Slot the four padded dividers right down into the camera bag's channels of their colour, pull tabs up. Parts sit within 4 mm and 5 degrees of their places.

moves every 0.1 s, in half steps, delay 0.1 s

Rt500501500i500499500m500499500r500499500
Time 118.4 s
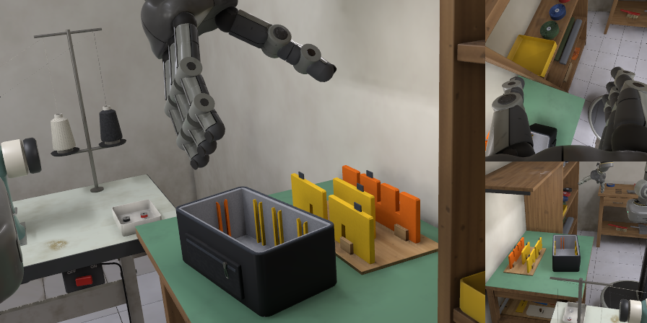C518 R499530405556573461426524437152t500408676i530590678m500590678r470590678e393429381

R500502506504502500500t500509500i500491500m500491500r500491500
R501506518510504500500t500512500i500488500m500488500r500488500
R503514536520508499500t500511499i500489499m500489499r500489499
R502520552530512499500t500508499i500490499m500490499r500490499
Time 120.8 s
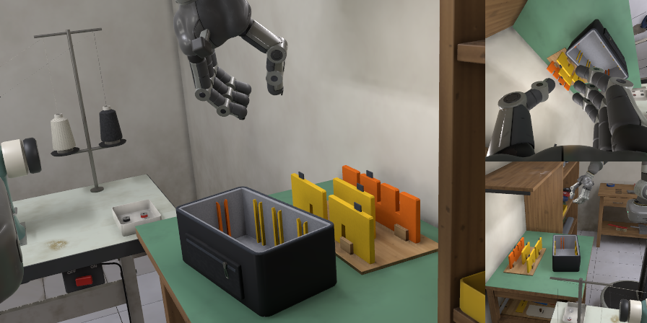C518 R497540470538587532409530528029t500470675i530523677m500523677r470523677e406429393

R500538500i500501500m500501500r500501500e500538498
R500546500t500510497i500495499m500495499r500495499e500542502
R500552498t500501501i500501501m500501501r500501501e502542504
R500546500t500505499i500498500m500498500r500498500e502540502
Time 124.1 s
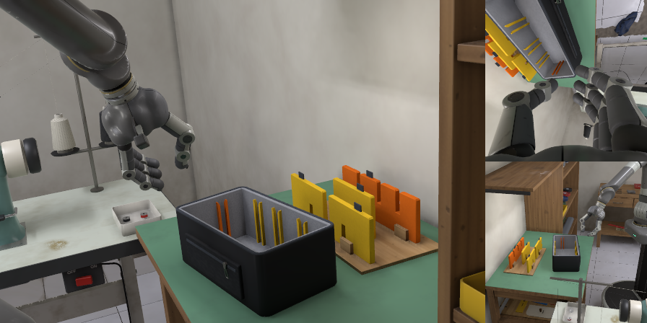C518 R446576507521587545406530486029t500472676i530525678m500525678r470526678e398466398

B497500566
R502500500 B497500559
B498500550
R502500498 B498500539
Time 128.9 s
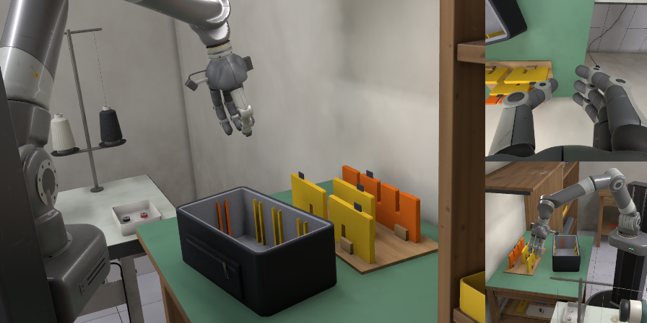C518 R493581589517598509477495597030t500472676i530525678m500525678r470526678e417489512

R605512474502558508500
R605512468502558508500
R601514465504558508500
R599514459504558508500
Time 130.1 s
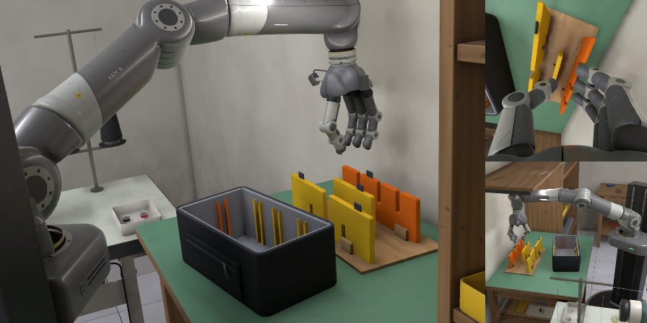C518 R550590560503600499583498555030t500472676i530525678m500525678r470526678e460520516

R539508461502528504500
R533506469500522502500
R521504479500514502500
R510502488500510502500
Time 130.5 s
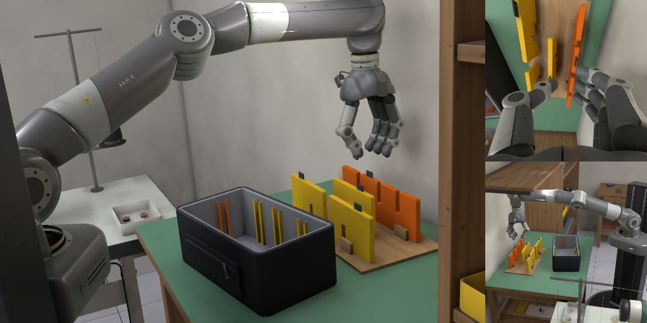C518 R557592553500600500592500540030t500472676i530525678m500525678r470526678e467525513

R506500494
hold
hold
R500500500
hold
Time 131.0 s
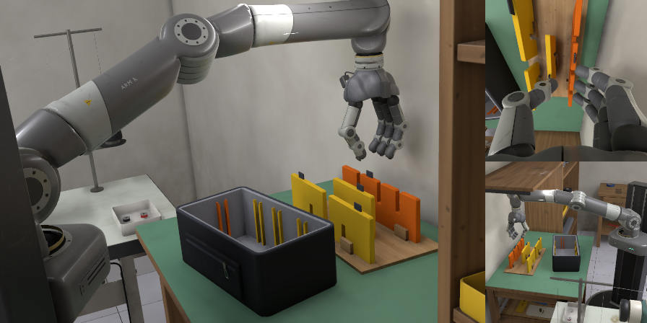C518 R558592553500600500592500538030t500472676i530525678m500525678r470526678e468525512

hold
R502506504
R504514506
R508524510
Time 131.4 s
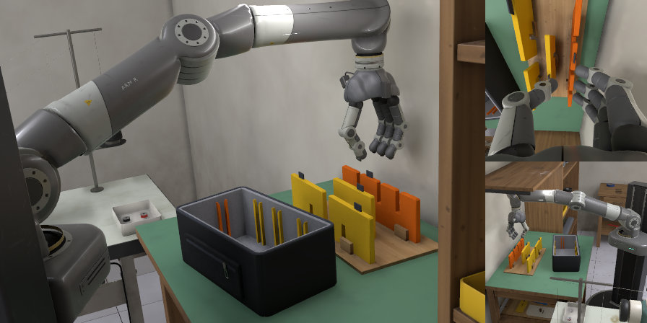C518 R558593553500600500592500538030t500472676i530525678m500525678r470526678e469527512

R512532514
R514538514502500498500
R512544512
R506546508
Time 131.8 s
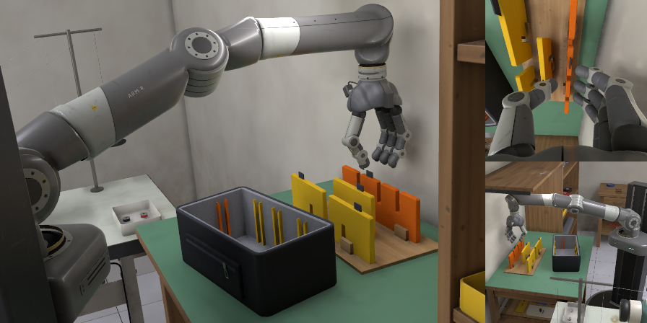C518 R561600556500600500592500538030t500472676i530525678m500525678r470526678e473534512

R504548504
R502544502
R500534502
R500522500
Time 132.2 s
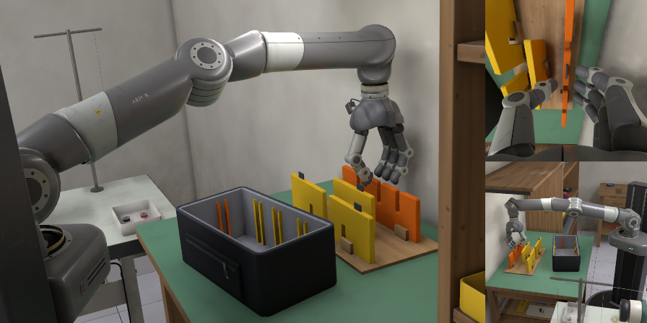C518 R562610557500600500592500538030t500472676i530525678m500525678r470526678e473537513

R500514500
hold
hold
hold
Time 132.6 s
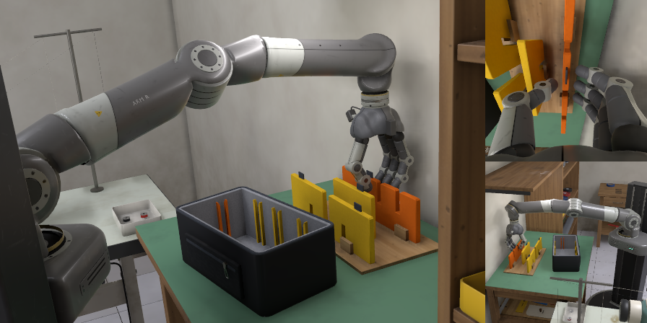C518 R562613557500600500592500538030t500472676i530525678m500525678r470526678e473537513

R498500500t500505500i500495500m500495500r500495500
R498502500
R498502500t500505500i500495500m500495500r500495500
Rt500505500i500495500m500495500r500495500
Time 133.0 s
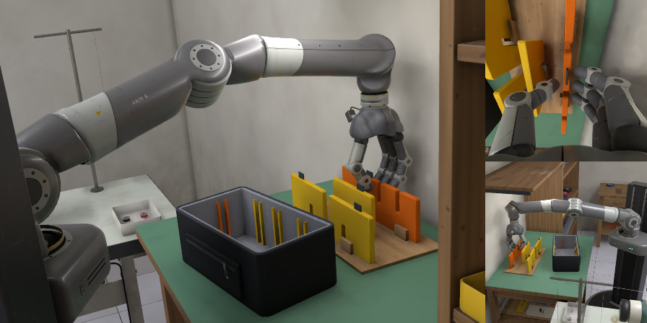C518 R561613557500600500592500538021t500476676i530521678m500521678r470521678e472537514

Rt500505500i500495500m500495500r500495500
Rt500505500i500495500m500495500r500495500
Rt500505500i500494500m500494500r500495500
Rt500505500i500494500m500494500r500495500
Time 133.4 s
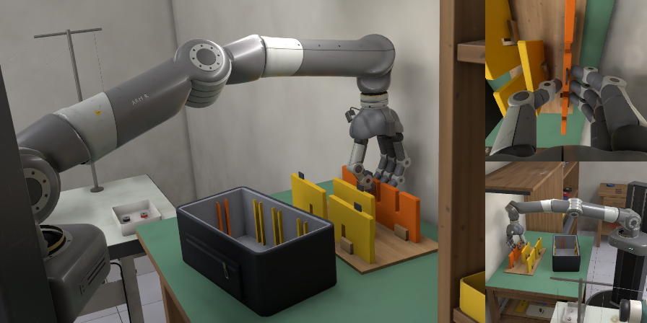C518 R561613557500600501592499538010t500482676i530515678m500515678r470516678e472537514

Rt500501500i500498500m500499500r500494500
Rt500507497i500496498m500496498r500497498
Rt500518492i500491496m500491496r500492496
R500496500t500528485i500485493m500485493r500487493
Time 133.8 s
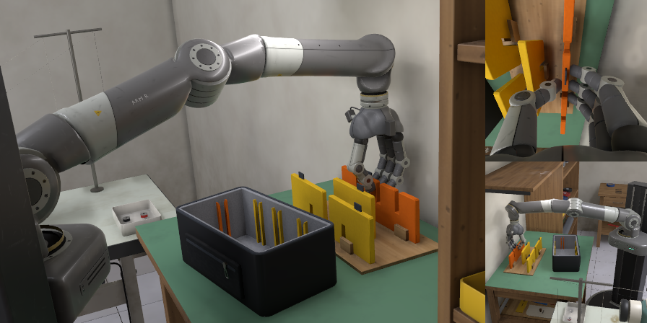C518 R561613557500600500592499538007t500483676i530513678m500513678r470513678e472537514

R500490500t500530484i500484493m500484493r500485493
R498476500500500498500
R494464498502500494500r500485494
R488450496504500488500t500528485e447434520
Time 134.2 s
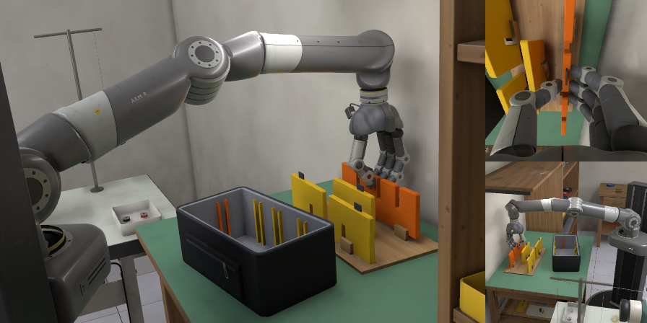C518 R561609557502600501592497538006t500484675i530513678m500513678r470513678e470532514

R480440491507500482500
R476436491509500478500
R470440487509500476500
R467446483509500474500
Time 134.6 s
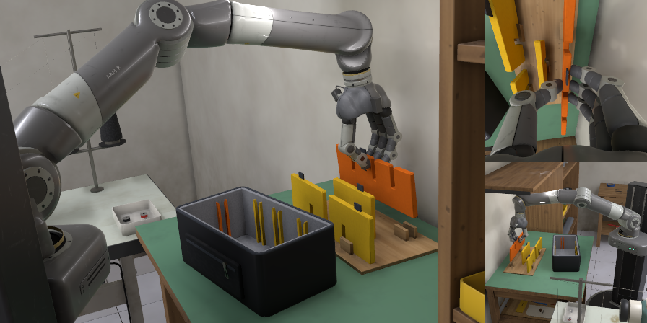C518 R557596555518598508591480538006t500484675i530513678m500513678r470513678e452512517

R459450481509500472500
R443452470509502474500
R429460462507508478500
R421472455504514488500e401442477
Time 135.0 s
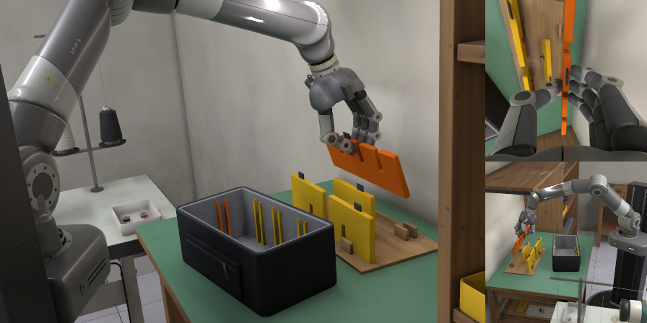C518 R545585549537592515586460533006t500484675i530513678m500513678r470513678e429492512

R419486457500522498500e410464487
R421494459498534504500e420484503
R425496463498544508500e427502518
R433496470498552512500
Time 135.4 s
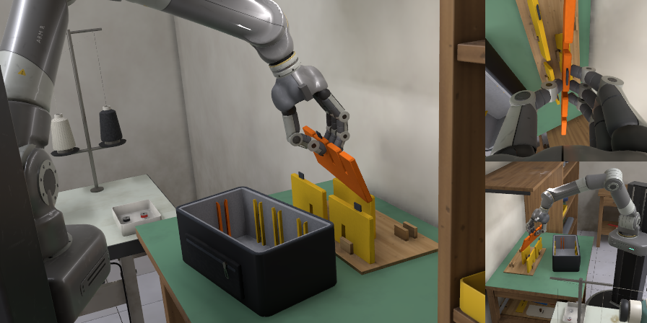C518 R528583540539592507591461512006t500484675i530513678m500513678r470513678e411487510

R439498472498560514500
R445496472500562514500
R447496470502562514500
R451494464503562516500
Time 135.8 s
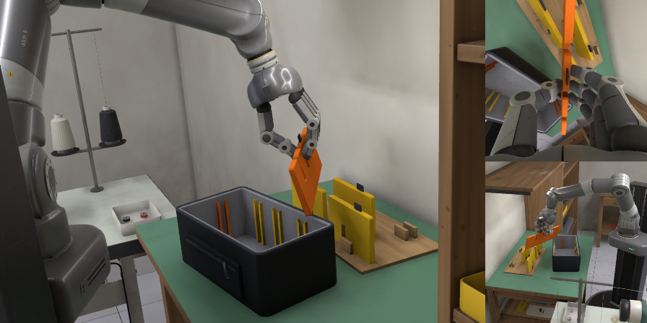C518 R515582533530595493590470470006t500484675i530513678m500513678r470513678e401491516

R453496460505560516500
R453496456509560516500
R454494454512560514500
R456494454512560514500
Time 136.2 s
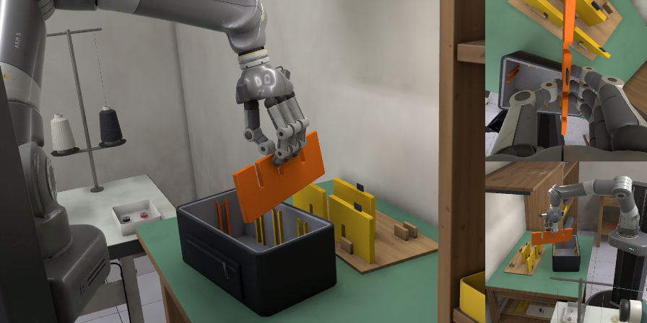C518 R504581523515598491570483431006t500484675i530513678m500513678r470513678e398492517

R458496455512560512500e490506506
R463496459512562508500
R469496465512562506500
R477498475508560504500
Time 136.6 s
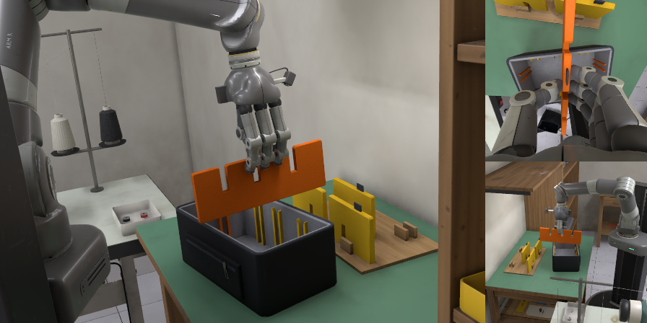C518 R496580515506600497532495406000t500490673i530508676m500510677r470512677e394493518

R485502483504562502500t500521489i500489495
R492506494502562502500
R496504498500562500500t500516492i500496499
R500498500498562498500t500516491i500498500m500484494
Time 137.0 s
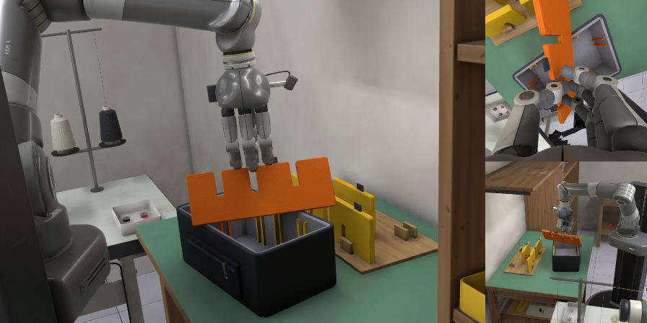C518 R493580512504600497486498401000t500496671i530498672m500512677r470499672e392501525

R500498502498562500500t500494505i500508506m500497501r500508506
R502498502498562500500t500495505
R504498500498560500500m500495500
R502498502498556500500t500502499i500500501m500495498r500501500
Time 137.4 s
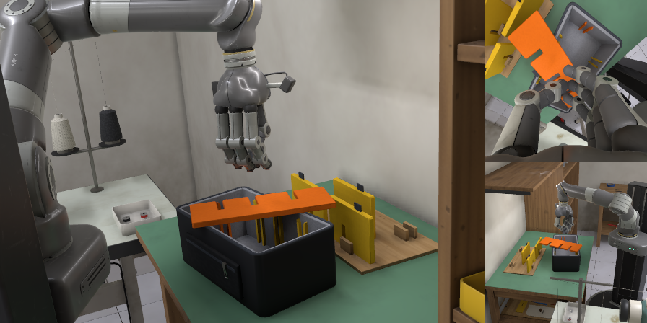C518 R493579513503600494442497418000t500491675i530505677m500512679r470506677e394512533

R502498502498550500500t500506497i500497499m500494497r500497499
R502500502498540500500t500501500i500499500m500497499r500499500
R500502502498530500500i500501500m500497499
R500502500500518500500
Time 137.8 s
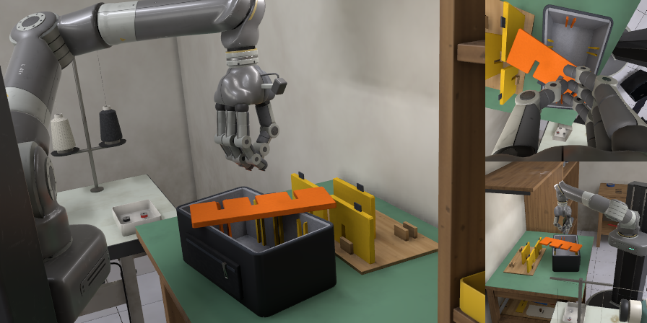C518 R493579513501600492419496441000t500491675i530504677m500511679r470505677e396520537

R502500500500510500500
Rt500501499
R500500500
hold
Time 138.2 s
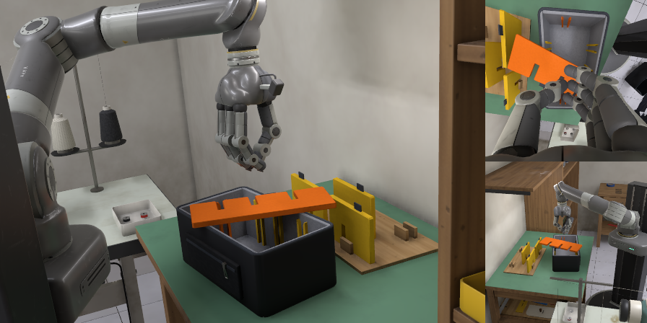C518 R493579513501600492417496445000t500491675i530505677m500511679r470505677e397520538

hold
R500500500500498500500
R500502502500494500500t500494502i500508502m500504500r500508502
R500502502502488500500t500469505i500527505m500524503r500527505
R502502502502478502500t500442503i500557503m500546503r500557503
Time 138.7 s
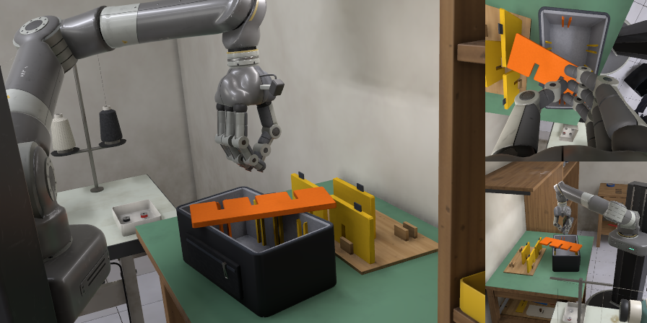C518 R493580513501600492419496442002t500488676i530509679m500513679r470509678e396520537

R502504504502466502500t500448501i500559498m500550500r500559498
R502508506502456502500t500458496
R502508508504448504500m500522496r500520496
R502508508504444504500
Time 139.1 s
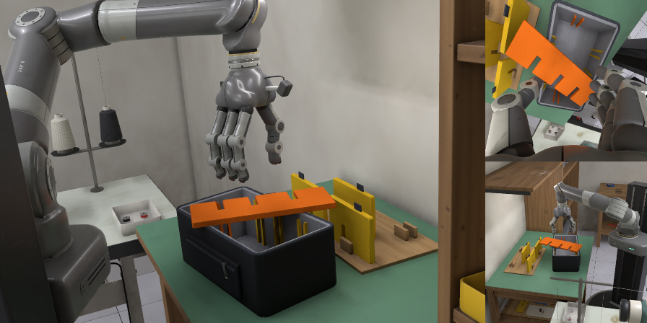C518 R494581514501600494438496421108t500433678i530569679m500564680r470569679e396512533

R504508506504442502500e501462476
R502510508504440502500i500501500m500503499e501462474
R502510508504442500500e503462472
R504508506504448500500e503464472
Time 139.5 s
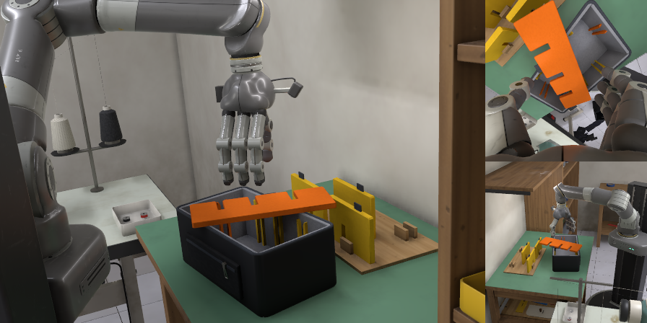C518 R494583516500600497479497402124t500425676i530573678m500573678r470573678e397504527

R502508506504456500500e505470476
R502508506504466500500
R502508504502476500500
R500506502500488500500
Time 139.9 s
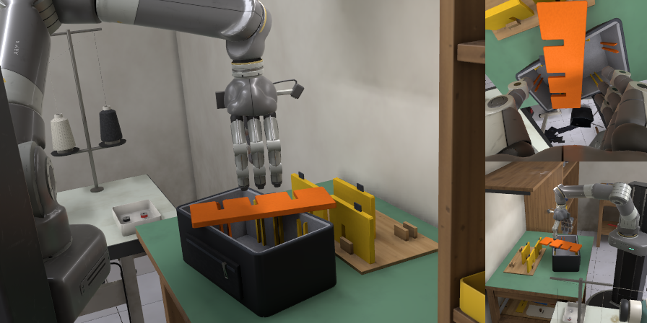C518 R495585518500600500511500401125t500425676i530573678m500573678r470573678e398498523

R500504500500496500500
hold
hold
hold
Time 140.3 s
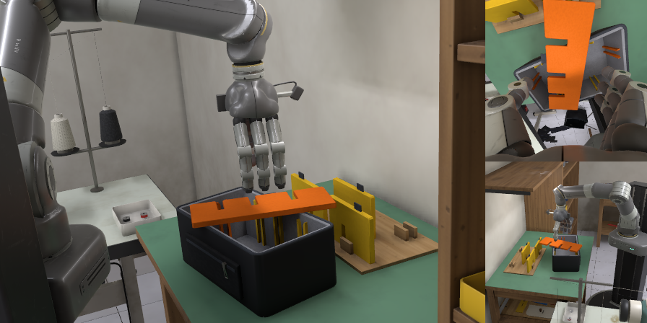C518 R495586518500600500514500401125t500425676i530573678m500573678r470573678e398498523

R500506500
R500514500
R500528500
R500538500
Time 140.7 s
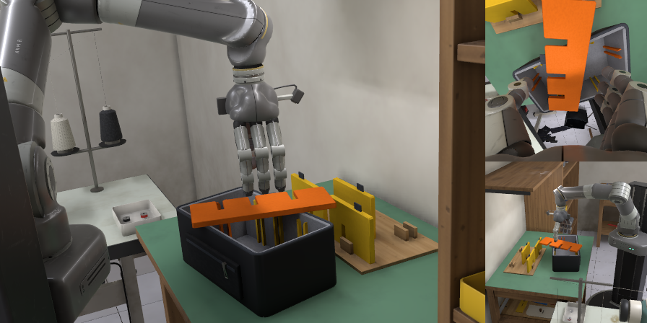C518 R495589518500600500514500401125t500425676i530573678m500573678r470573678e399499524

R500542500
R500542500
R500540500
R500536500
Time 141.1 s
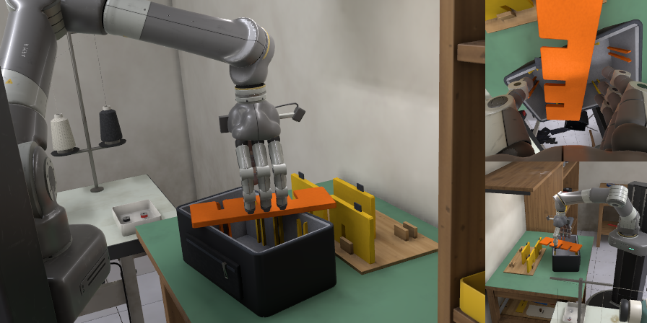C518 R495599518500600500514500401125t500425676i530573678m500573678r470573678e400503527

R500528500
R500520500
R500514500
R500508500
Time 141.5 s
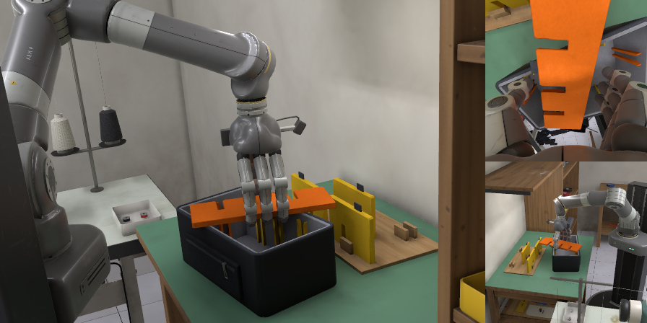C518 R495604518500600500514500401125t500425676i530573678m500573678r470573678e402505529

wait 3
Rt500506500i500495500m500495500r500495500
hold
R500500500i500495500m500495500r500495500
Ri500494500m500495500r500495500
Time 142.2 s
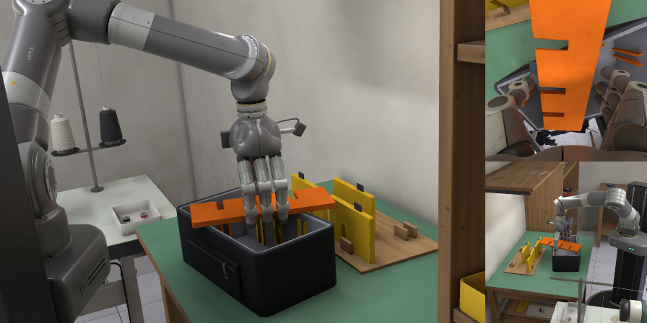C518 R495604518500600500514500401117t500429676i530569678m500569678r470569678e401505529

Ri500494500m500495500r500495500
Rt500502500i500494500m500495500r500495500
Rt500503500i500494500m500495500r500495500
Rt500504500i500494500m500495500r500495500
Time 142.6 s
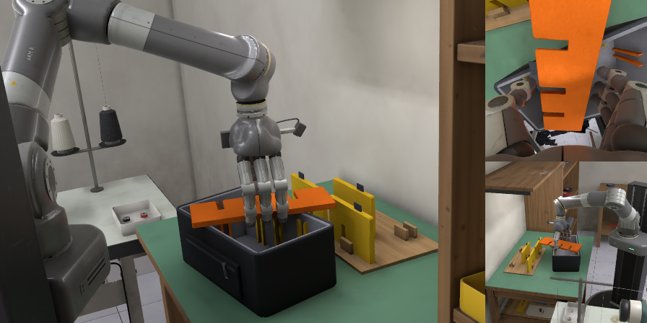C518 R495604518500600500514500401110t500431676i530563678m500564678r470563678e401505529

Rt500504500i500494500m500495500r500495500
Rt500504500i500494500m500495500r500495500
Rt500505500i500494500m500495500r500495500
Rt500505500i500495500m500495500r500495500
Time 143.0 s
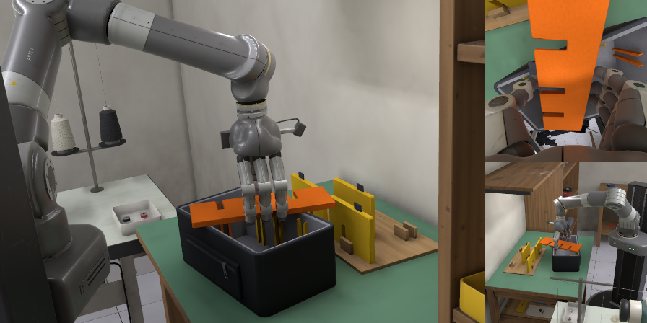C518 R495604518500600500514500401100t500435676i530556678m500558678r470558678e401505529

Rt500501500i500500501m500495500r500495500
Rt500502500i500499500m500499500r500499500
Rt500515500i500493500m500494500r500494500
Rt500528499i500486499m500488500r500488500
Rt500537496i500482499m500483499r500483499
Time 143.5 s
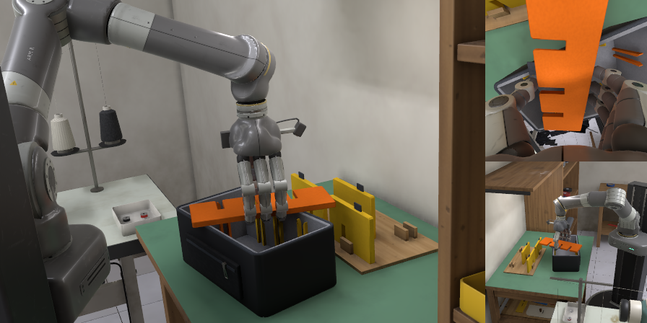C518 R495604518500600500514500401095t500437676i530555678m500555678r470555678e401505529

Rm500482499r500482499
Rt500536495i500479498m500480498r500480498
Rt500535496
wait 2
R500496500
R500492500
R496488502500498500500
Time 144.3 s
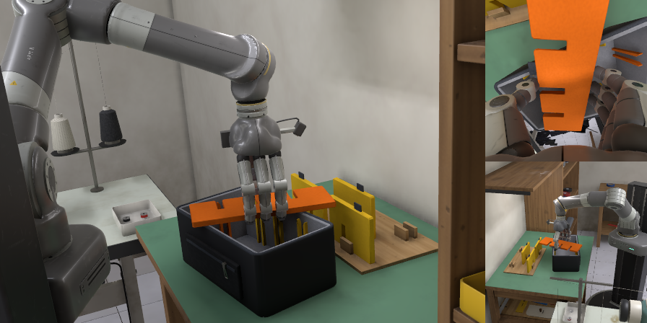C518 R495603518500600500514500401094t500438676i530555678m500555678r470555678e401505529

R492486508500496500500
R481484515500492500500
R473484523500486500500
R461488535500480500500
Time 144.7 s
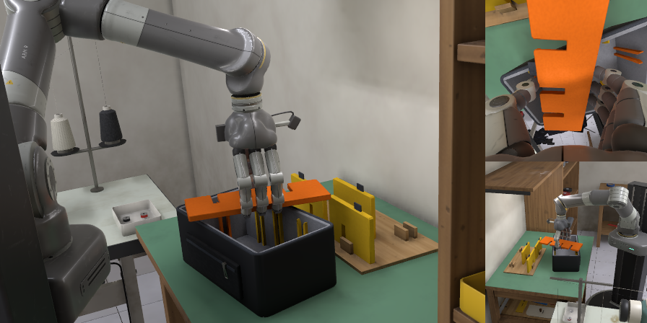C518 R491600521500600500521500402094t500438676i530555678m500555678r470555678e397503526

R450494544500474500500
R440498552500470500500e442496486
R438500554500470500500e442498486
R444502550500472500500
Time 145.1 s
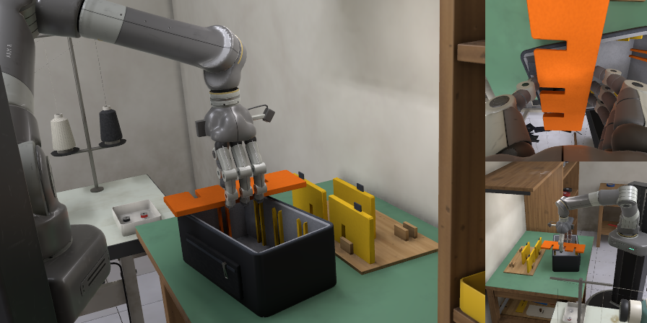C518 R479599532501600500541500409094t500438676i530555678m500555678r470555678e384501523

R453504542500476502500
R465504531500482502500
R475504521500486500500
R486504512500492500500
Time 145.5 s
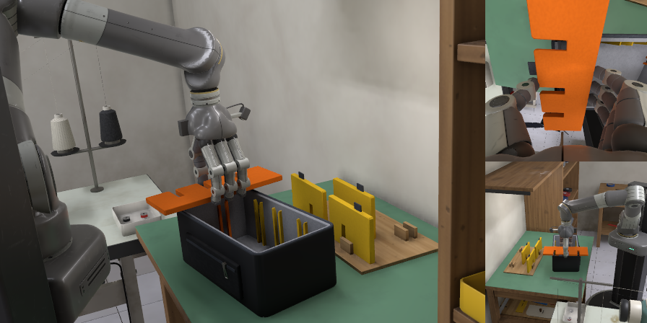C518 R471600539501600500554500416094t500438676i530555678m500555678r470555678e378500521

R494504506
hold
hold
hold
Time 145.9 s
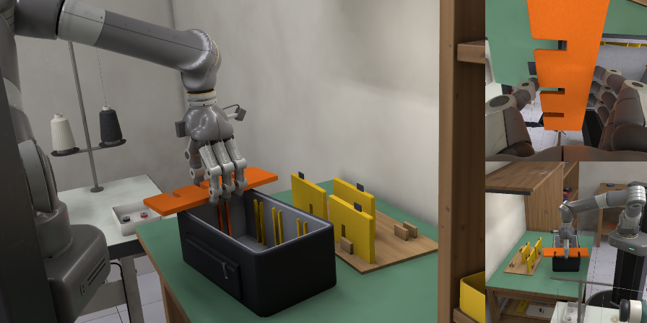C518 R470601540500600500555500417094t500438676i530555678m500555678r470555678e378501521

R500502498
R502506498
R502510498
R500512500
R500510500
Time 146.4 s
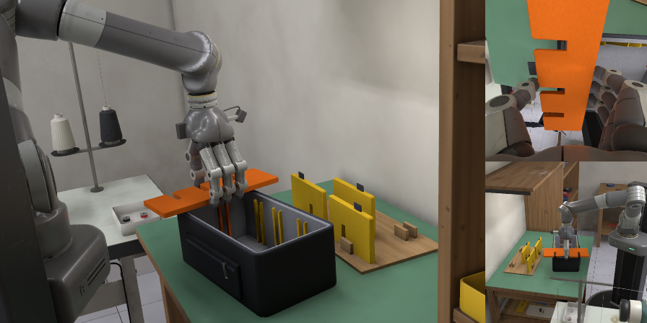C518 R470602539500600500555500416094t500438676i530555678m500555678r470555678e378501521

R500508500
R500508500
R500506500
hold
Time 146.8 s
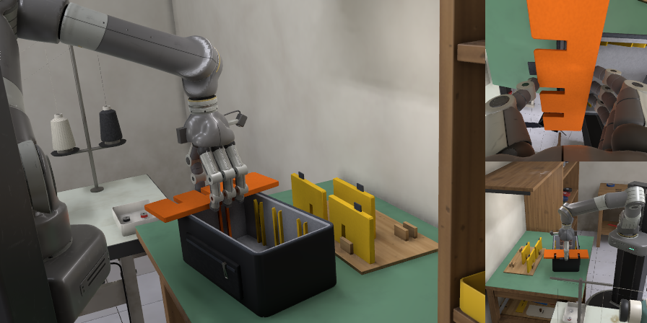C518 R470604540500600500555500416094t500438676i530555678m500555678r470555678e379502522

hold
R500500500
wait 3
Rt500522499i500487499m500488499r500488499
Rt500504500i500498500m500498500r500498500
Rt500499500i500501500m500501500r500501500
Rt500498500i500502500m500502500r500502500
Rt500497500i500504500m500503500r500503500
Rt500495500i500508500m500507500r500507500
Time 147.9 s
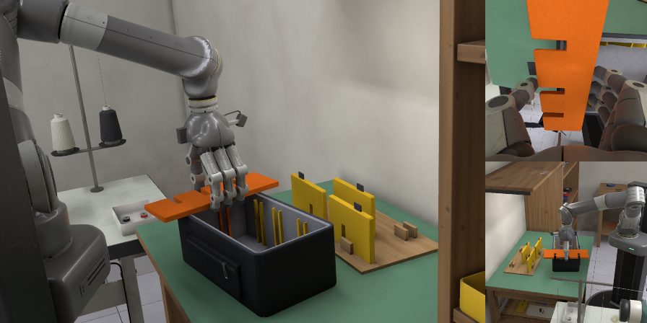C518 R470604540500600500555500416099t500435675i530557678m500557678r470558678e379502522

Rt500491500i500511500m500511500r500511500
Rt500495500r500509500
hold
hold
